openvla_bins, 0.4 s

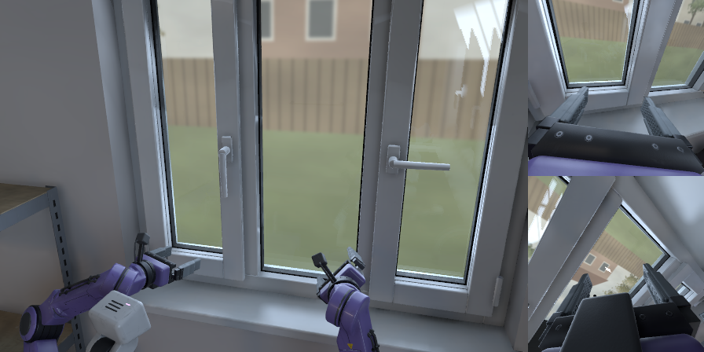R 178 223 1032, 7 -17 98, -67 72 18, 94. L -223 221 1150, 53 -12 84, 84 24 -49, 94. Camera 728, -1 -95 -32

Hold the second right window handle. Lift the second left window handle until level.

169 101 109 155 173 102 255 158 108 115 167 120 100 255
